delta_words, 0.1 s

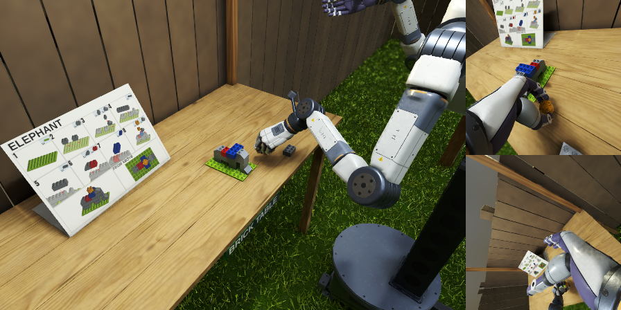R 373 253 1211, -79 -7 -61, -58 41 70, 96, tips 15 -12 123, 21 106 124, 4 106 125, -13 107 122, -28 104 102. L 121 683 908, -9 94 32, 97 1 26, 28, tips 15 -22 125, 23 -65 126, 6 -65 126, -10 -40 66, -21 -39 59. Base. Camera 735, 0 62 79, 100 0 0

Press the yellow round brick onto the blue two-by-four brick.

R right 0 L left 13 up 44 near 6 cw 5 close 18t502474493i499513496m499510495r500500497l500500497
